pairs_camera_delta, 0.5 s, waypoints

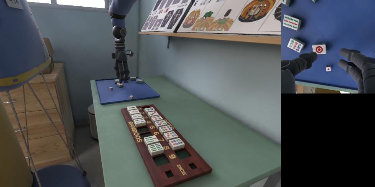R -123 -97 882, -3 92 40, 47 37 -80, 51, tips 0 -37 177, 15 36 178, -15 36 178. Camera 1141, 3 -92 -40

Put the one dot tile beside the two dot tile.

position x=-8 y=+7 z=+31 rotation rx=+0.3 ry=-6.9 rz=-2.9 grip=+1 thumb thumb_x=+0 thumb_y=+0 thumb_z=+0 index index_x=+0 index_y=+0 index_z=+0 middle middle_x=+0 middle_y=+0 middle_z=+0
